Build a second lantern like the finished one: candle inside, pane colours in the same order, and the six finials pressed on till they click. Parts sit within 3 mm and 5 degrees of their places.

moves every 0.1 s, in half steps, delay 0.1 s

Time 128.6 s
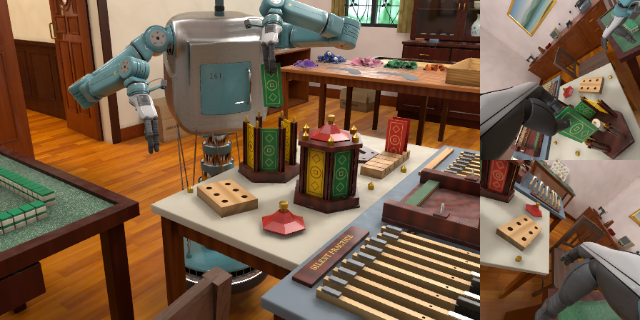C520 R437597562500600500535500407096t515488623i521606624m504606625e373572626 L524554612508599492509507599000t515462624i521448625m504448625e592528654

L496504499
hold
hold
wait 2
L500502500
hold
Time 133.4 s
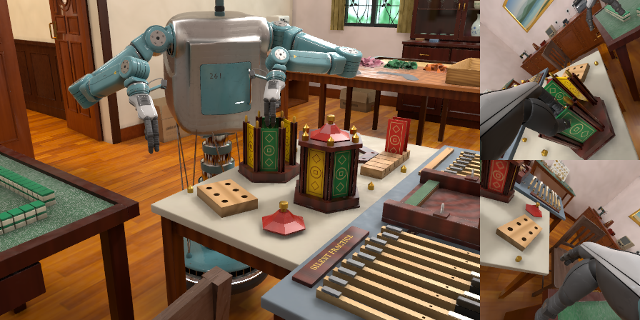C520 R437597563500600500535500407096t515488623i521606624m504606625e373572626 L526597611498600493510507599000t515463624i521448626m504448625e599556665

hold
L500500500t500498499i500501499
L500498500t500499500m500501500
Lt500501500i500499500m500499500
Lt500501500i500499500m500498500
Lt500502500i500498500m500497500
Lt500503500i500497500m500497500
Lt500506500i500493500m500493500
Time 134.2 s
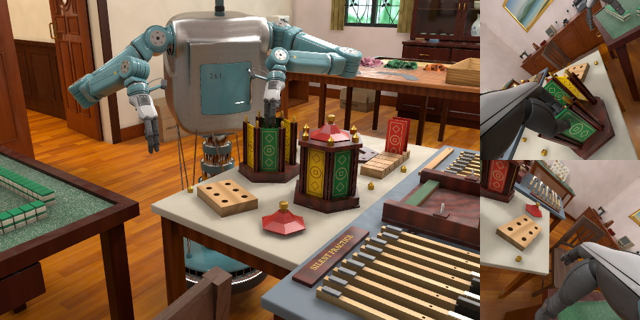C520 R437597563500600500535500407096t515488623i521606624m504606625e373572626 L526597611498600493510507599004t515465624i522446625m504445625e599556665

Li500491500m500492500
Lt500503500
hold
Lt500501500m500498500
L500494500t500504500i500496500m500495500
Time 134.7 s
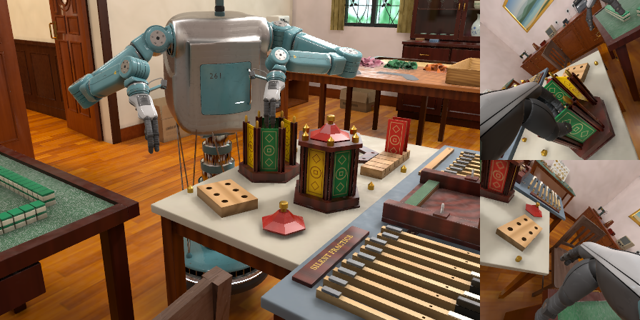C520 R437597563500600500535500407096t515488623i521606624m504606625e373572626 L526597611498600493510507599018t515470624i522437625m504437625e599556665

L500484500
L502464499
L509448502500502500500
L523434502500504500500
L538428504502506499500e529446525
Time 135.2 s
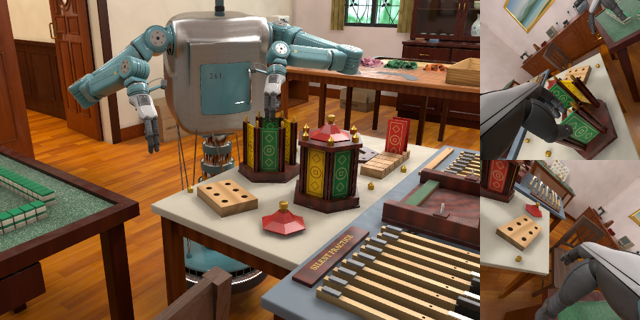C520 R437597562500600500535500407096t515488623i521606624m504606625e373572626 L527588612498600493511507599026t515473624i522433625m504432625e600550666

L559434505502508499500
L578450506502512499500
L593470507502514499500
L601486509502516499500
L606500510502516499500
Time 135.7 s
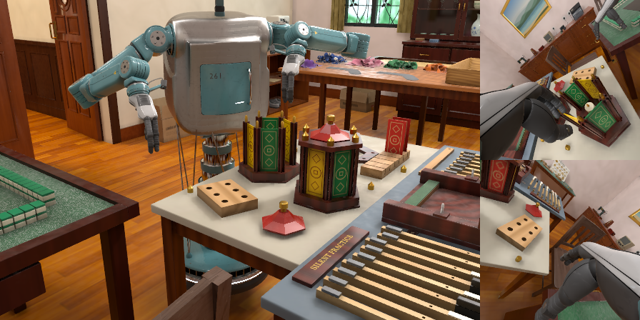C520 R438597563500600500536500407096t515488623i521606624m504606625e373573626 L546575613498600495521506598026t515473624i522433625m504432625e611542685

L608508509501516498500
L610512508501516498500
L610514508501516498500
L608514509501516498500
L608516509501516498500
